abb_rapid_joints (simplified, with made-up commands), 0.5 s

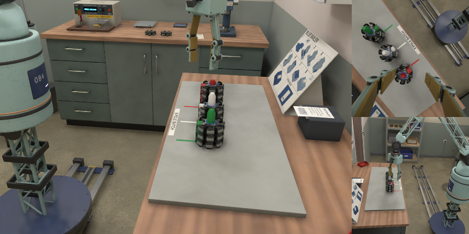R joints -1 40 107 0 33 136, 774 7 1055, 0 0 -100, -70 71 0, 99. Torso joints 262. Base. Camera 806 -1071 1384, -10 88 -46, 99 12 1
MoveAbsJ [-0.5,39.6,107.3,0.0,33.0,136.0], v10, fine, tool0;
g_MoveTo 98.8;
Set_torso [262.2];
Set_base [0.0,0.0,0.0];

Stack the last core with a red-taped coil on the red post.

Stop;
